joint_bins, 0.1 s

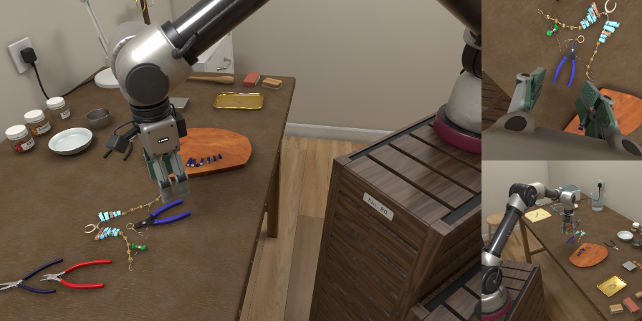R joints -78 50 69 0 61 -8, 476 590 95, 0 -1 -100, 100 -7 0, 66. Camera -24 717 520, 68 -39 -61, -53 -85 -4

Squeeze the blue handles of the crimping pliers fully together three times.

128 131 127 128 126 128 150
